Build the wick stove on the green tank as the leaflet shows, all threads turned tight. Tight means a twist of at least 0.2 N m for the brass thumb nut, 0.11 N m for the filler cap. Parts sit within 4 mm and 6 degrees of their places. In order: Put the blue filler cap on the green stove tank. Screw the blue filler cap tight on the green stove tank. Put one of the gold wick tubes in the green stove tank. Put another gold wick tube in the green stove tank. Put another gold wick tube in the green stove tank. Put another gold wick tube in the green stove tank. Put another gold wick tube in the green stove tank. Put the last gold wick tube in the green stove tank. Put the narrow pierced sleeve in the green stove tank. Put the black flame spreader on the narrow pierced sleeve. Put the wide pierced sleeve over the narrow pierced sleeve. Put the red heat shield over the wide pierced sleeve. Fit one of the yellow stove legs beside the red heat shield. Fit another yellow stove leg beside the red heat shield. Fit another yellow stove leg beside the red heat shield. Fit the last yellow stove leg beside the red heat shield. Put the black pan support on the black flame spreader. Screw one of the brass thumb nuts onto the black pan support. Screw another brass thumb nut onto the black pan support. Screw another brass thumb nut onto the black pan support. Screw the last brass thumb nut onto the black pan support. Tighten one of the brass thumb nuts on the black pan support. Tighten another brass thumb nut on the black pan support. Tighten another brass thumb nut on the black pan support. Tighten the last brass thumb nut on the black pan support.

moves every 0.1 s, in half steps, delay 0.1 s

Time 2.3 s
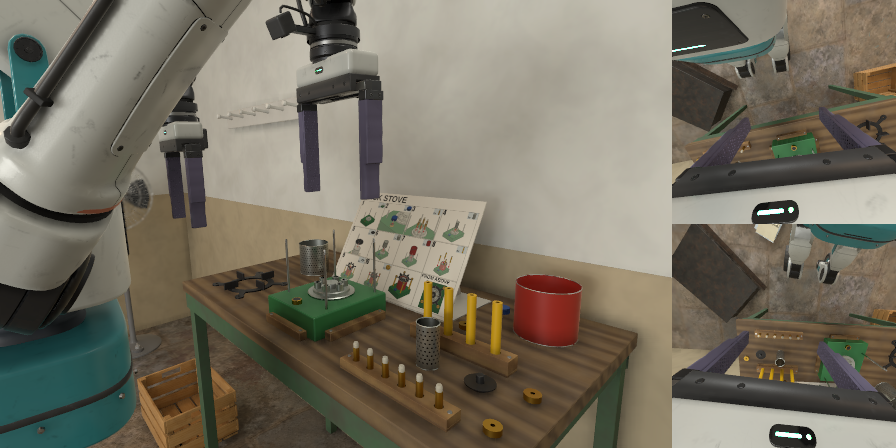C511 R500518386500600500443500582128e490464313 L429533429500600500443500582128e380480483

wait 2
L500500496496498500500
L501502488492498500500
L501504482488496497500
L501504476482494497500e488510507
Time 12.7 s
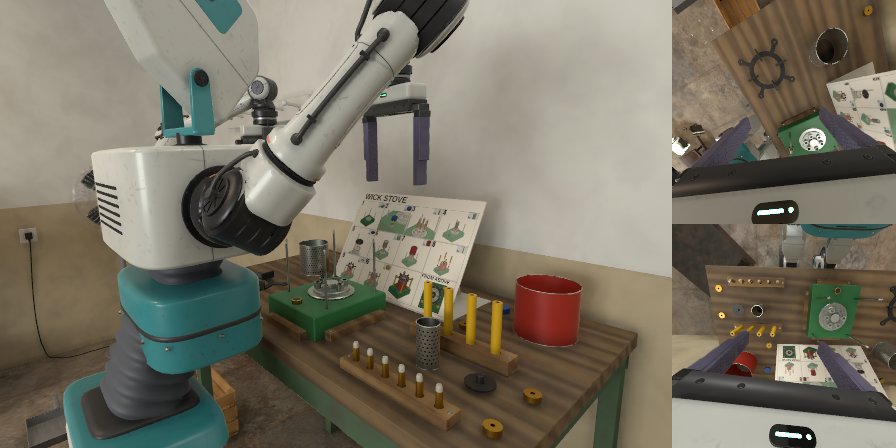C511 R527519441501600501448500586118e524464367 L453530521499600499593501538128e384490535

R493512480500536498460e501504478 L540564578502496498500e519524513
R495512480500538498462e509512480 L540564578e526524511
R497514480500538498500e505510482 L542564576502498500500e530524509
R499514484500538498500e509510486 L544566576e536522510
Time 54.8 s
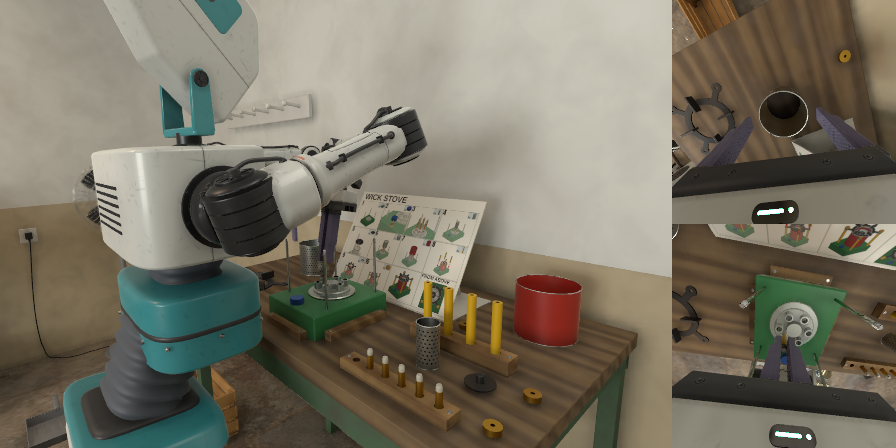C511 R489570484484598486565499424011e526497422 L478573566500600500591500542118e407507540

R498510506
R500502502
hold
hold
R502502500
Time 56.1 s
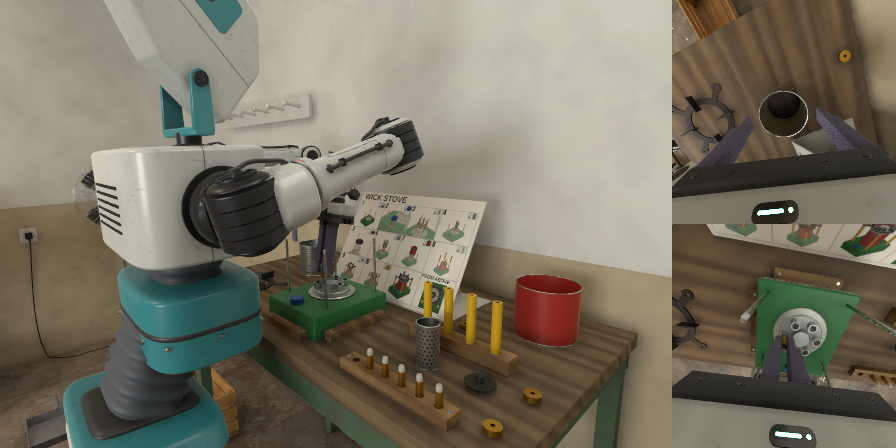C511 R488578485484598486565500424011e525502425 L478573566500600500591500542118e407507540

R500504500
hold
hold
R500504500500500500513
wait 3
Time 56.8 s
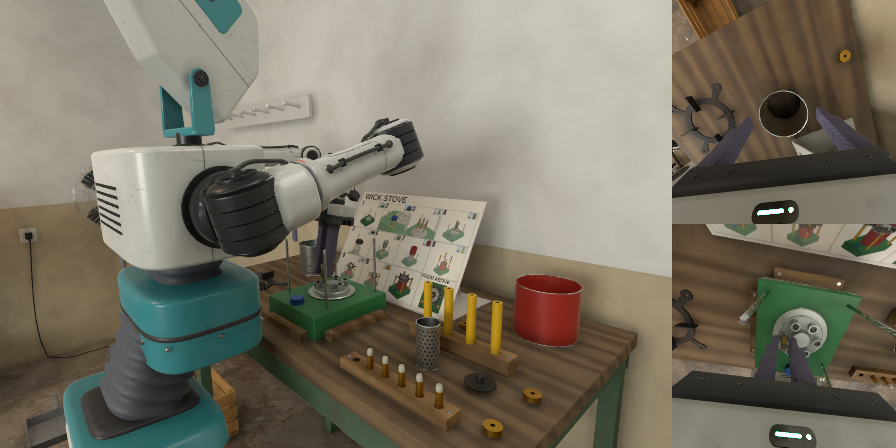C511 R488578485484598486565500424024e525502425 L478573566500600500591500542118e407507540

R500488500
R500466500
R506444494
R515426483
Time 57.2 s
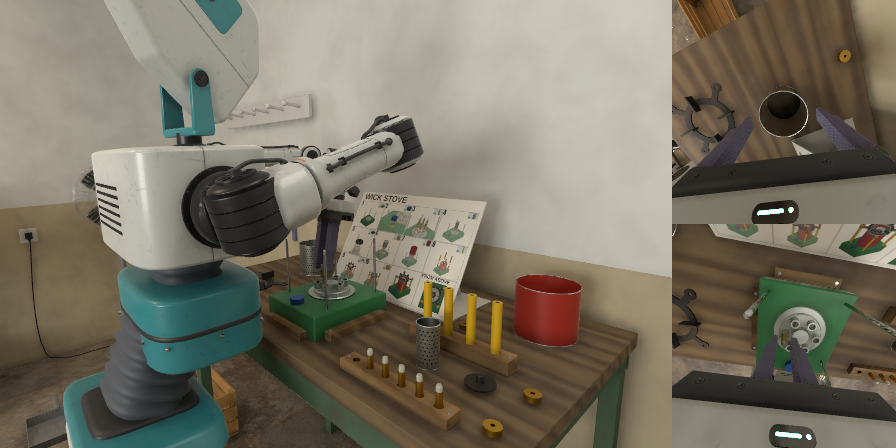C511 R488574485484598486565500424024e525501425 L478573566500600500591500542118e407507540

R528430463
R547454442
R560478425e548480422
R566492417
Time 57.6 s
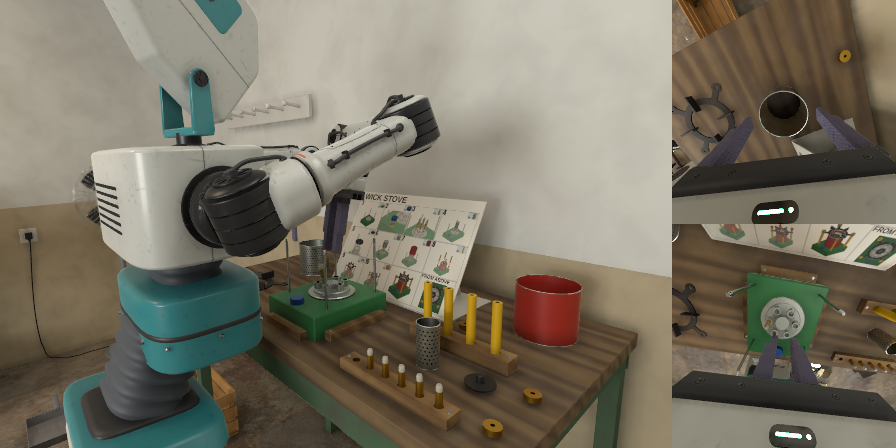C511 R496561475484598487565500424024e530494415 L478573566500600500591500542118e407507540

R564502415
R558506411
R546512406498502500500
R535520402
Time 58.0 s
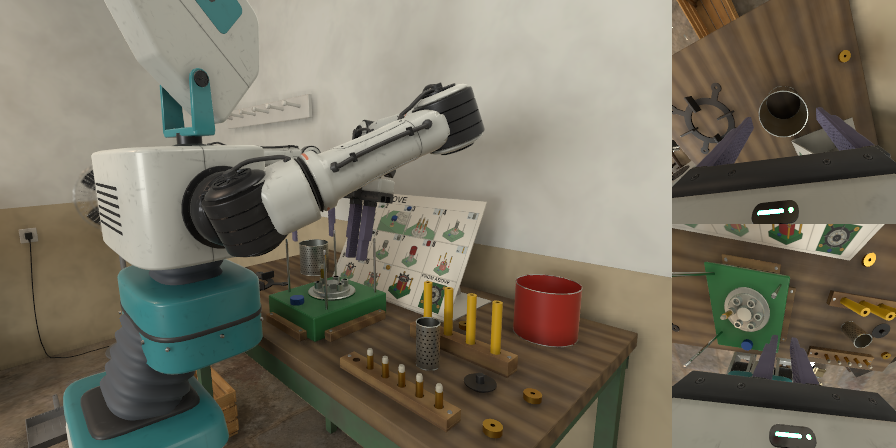C511 R509562456484598487565501424024e540493395 L478573566500600500591500542118e407507540

R521528401
R507534400
R501536400e508518406
R497536400e502522406
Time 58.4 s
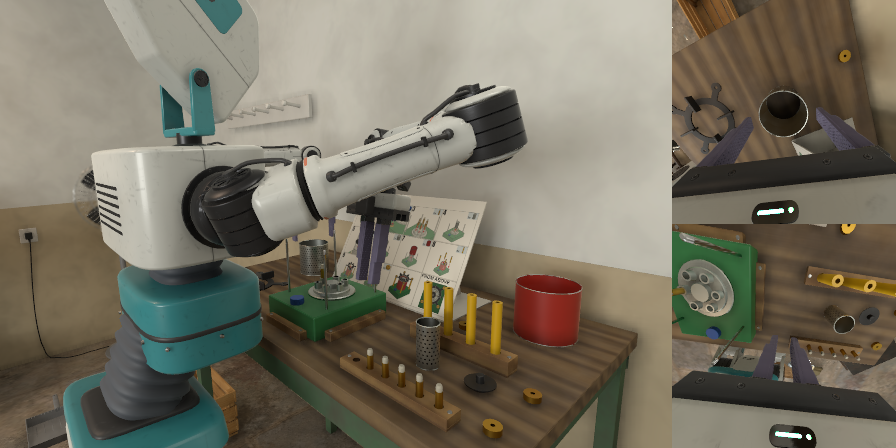C511 R513568434484598487564500423024e545497373 L478573566500600500591500542118e407507540

R496542404e498532406
R498550408e492536410
R498562424e492538424
R499576446e494540454
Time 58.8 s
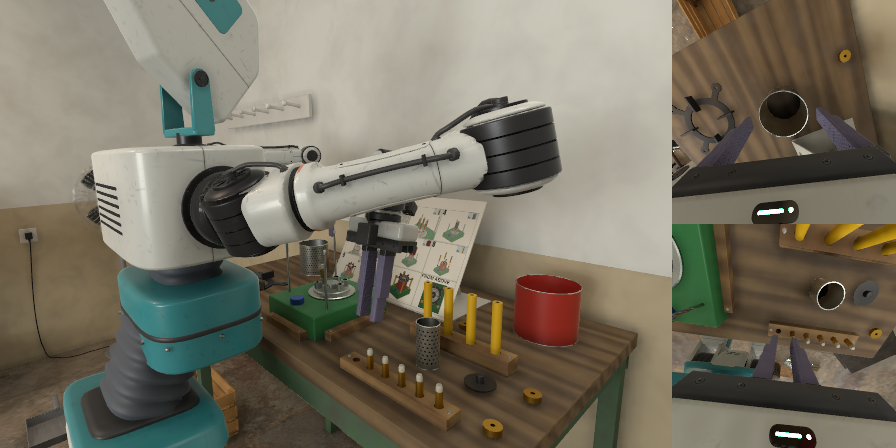C511 R512579413484598487564500423024e544503352 L478573566500600500591500542118e407508540

R499576470e501536478
R501560488e502522498
R500536498
hold
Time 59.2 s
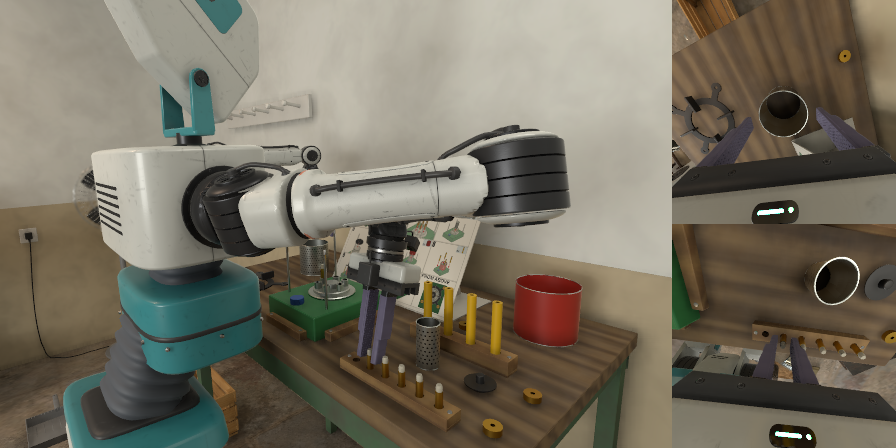C511 R511593407484598486564500423024e543511346 L478574566500600500591500542118e407507540

hold
R500500500
hold
R500500500500500500476
R500500500
hold
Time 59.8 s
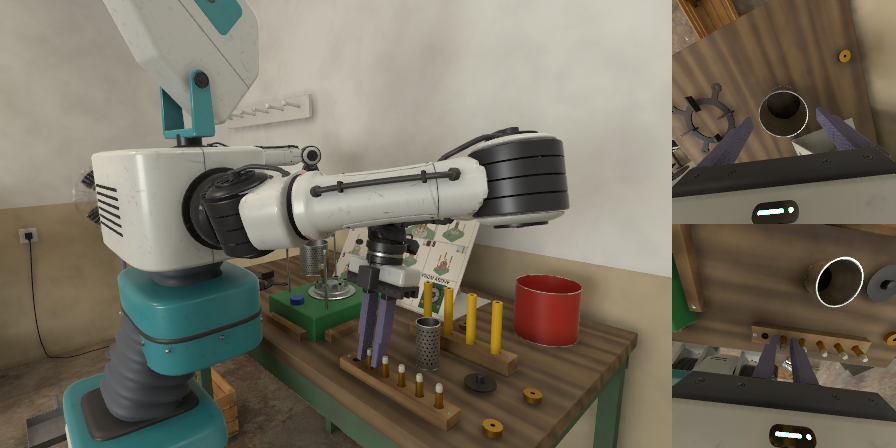C511 R511594407484598486564500423024e544511346 L478573566500600500591500542118e407508540

hold
hold
hold
R500490500
R500470500
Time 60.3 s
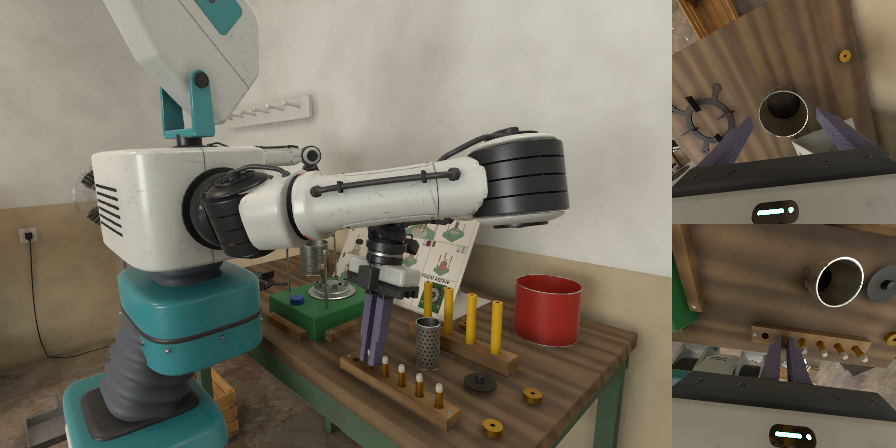C511 R511594407484598486564500423011e544511346 L478573566500600500591500542118e407508540

R499452512
R500442534
R501444558
R502458580
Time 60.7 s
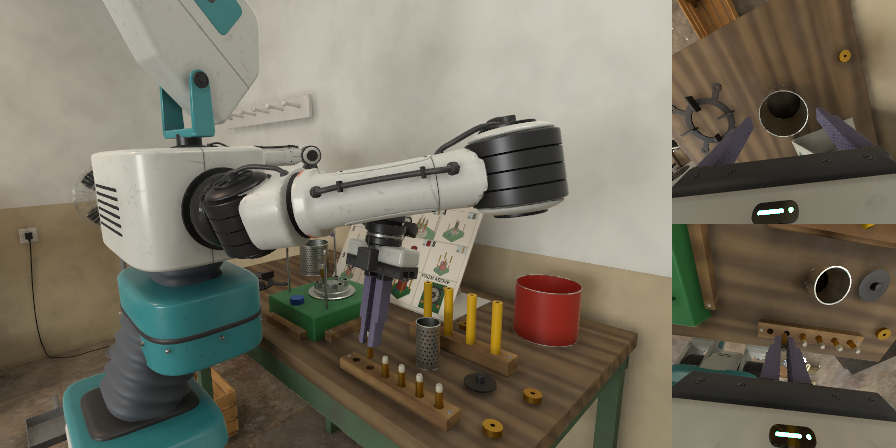C511 R512585410484598487564500423011e544507348 L478573566500600500591500542118e407508540

R504468592
R504470596e504470592
R501470598
R499472598
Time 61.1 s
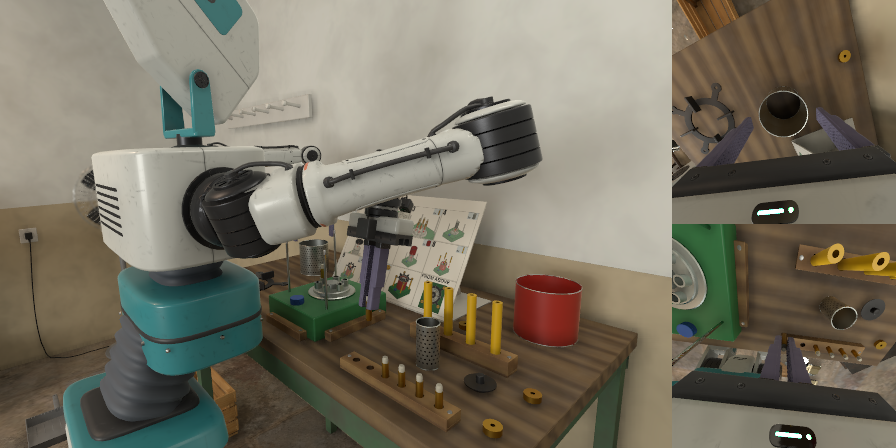C511 R512576430484598486564499423011e546501368 L478573566500600500591500542118e407508540

R496476596
R489480598
R480484595
R470490595
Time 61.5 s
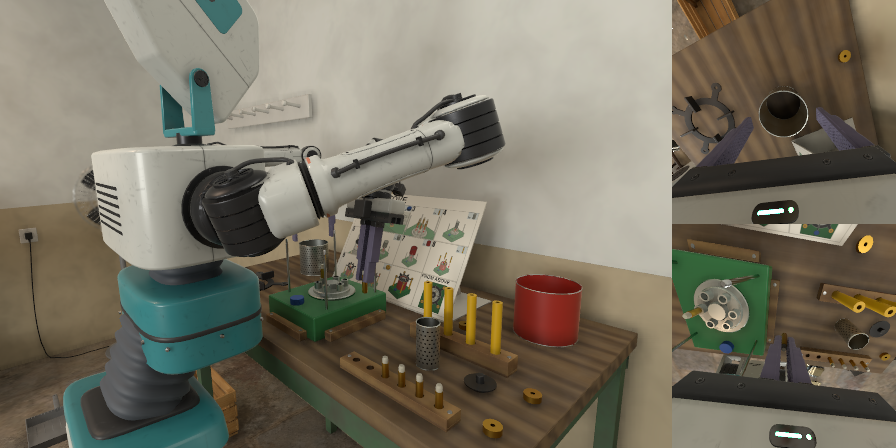C511 R512571451484598486564499423011e543498389 L478573566500600500591500542118e407507540

R462494592
R456498590
R456500588
R458502582
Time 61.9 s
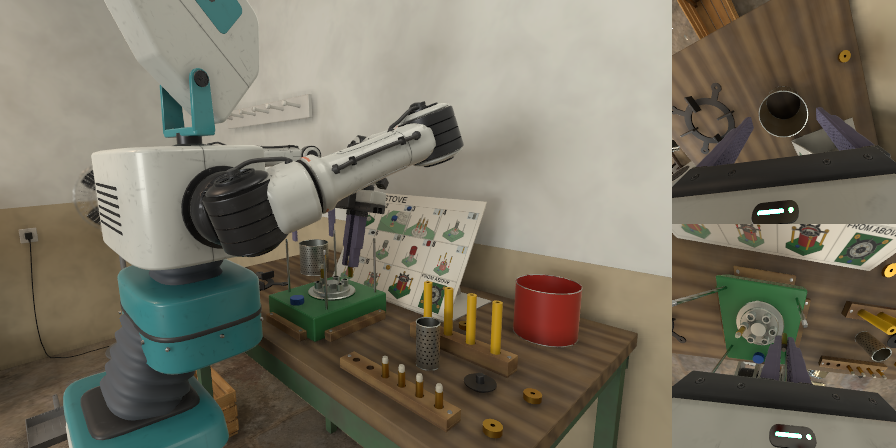C511 R504569472484598486564499423011e535498410 L478573566500600500591500542118e407507540

R467508565
R480518539
R493518518
R500510506
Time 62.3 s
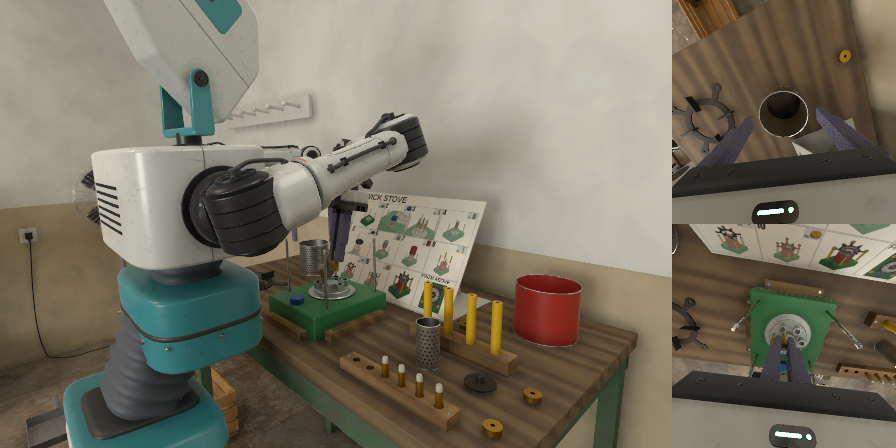C511 R496571486484598486564499423011e526501423 L478573566500600500591500542118e407507540

R502502500502500500500
hold
hold
R500502500
